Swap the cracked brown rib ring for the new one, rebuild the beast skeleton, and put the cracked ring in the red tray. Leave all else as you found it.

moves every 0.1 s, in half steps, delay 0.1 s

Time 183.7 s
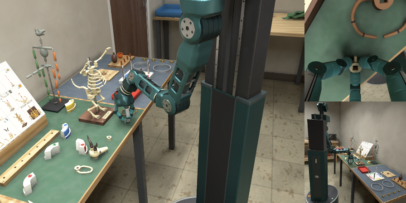C530 R458697553500600500599500483015t500485652i513508652m485509652e515644498

R494416500501492502500
R487400499501486502500
R482394501501482502500
R474392503502480499500
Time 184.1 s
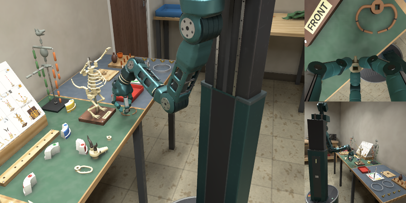C530 R456679553498600501599502490015t500485652i513508652m485509652e512642502

R468392503502478499500
R462394506500476500500
R459396511500474500500
R459398517499474498500
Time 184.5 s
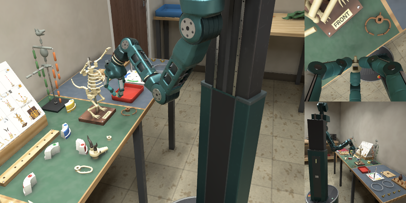C530 R449656554498600502600502507015t500485652i513508652m485509652e501633513

R459400524498476501500
R456400528496476501500
R457402532496474501500
R454402535499472502500
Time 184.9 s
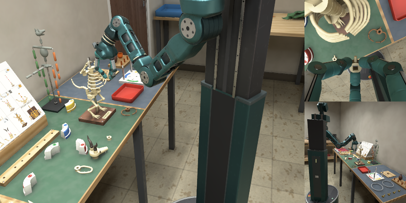C530 R439633560498600500596502527015t500485652i513508652m485509652e490617526

R452406536499472502500
R446416531501468502500
R445432527500464500500
R446458521501464498500
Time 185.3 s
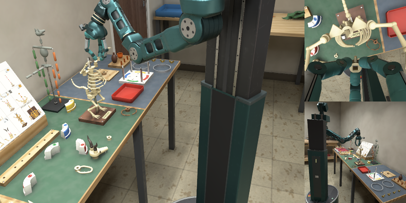C530 R428615567497600499587503549015t500485652i513508652m485509652e481595535

R450482513501468498500
R462500506501476498500
R476504502501486498500
hold
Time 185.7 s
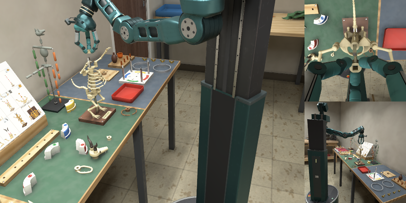C530 R420613569500600499577501564015t500485652i513508652m485509652e475580536

R498502501
hold
hold
R499506498502498499500
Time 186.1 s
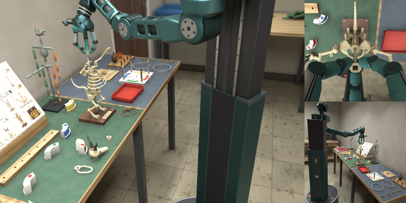C530 R419613569500600500577500564015t500485652i513508652m485509652e475580536

R498512499503498497500
R498518499
R500520500501500498500
R502522499
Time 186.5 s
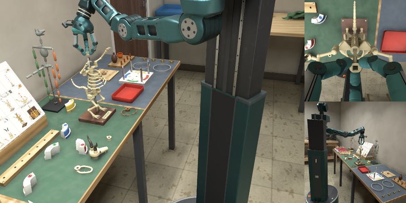C530 R419616569501600501576498565015t500485652i513508652m485509652e475581535

R500522500
R500528500
R500534500
R500540500
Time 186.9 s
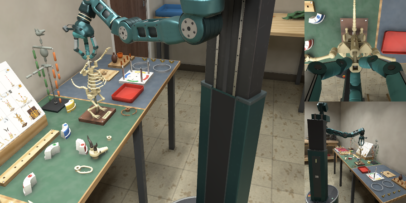C530 R419623569502600501576498565015t500485652i513508652m485509652e475585534

R500544500
R500538500
R500528500t500508497i490494495m510494495
R500514500t500503499i496498499m503498499
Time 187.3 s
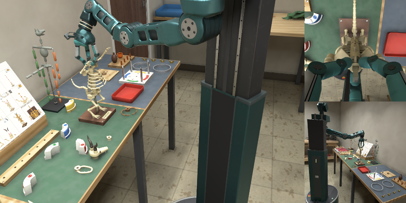C530 R419630569502600501576498565015t500485652i513508652m485509652e476588534

Rt500499500i501500500m499500500
hold
Rt500498499i501501499m499501499
Rt500498499i502501499m498501499
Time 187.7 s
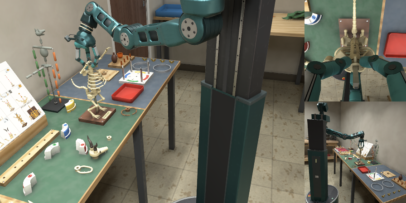C530 R419631569502600502576498565019t500483652i515509653m483510652e476589533

Rt500494500i505503500m495503500
Rt500493500i506503500m495503500
Rm497502500
Rt500498500i502501500m499500500
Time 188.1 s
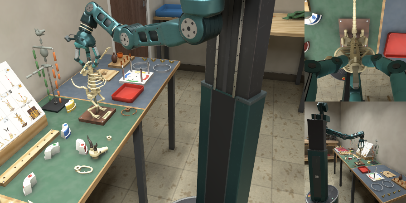C530 R419631569502600501576498565031t500476652i520512652m479512652e476589533

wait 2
R500488500
R500476500
R500458500
R502446499
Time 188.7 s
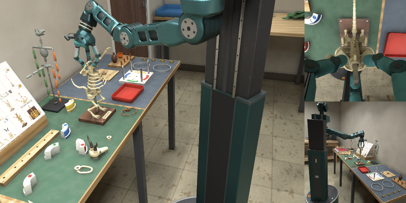C530 R419627569501600502576498565032t500476652i521512652m479512652e476587534

R502440499
R498442494
R483446469500504500500
R467456440500508500500
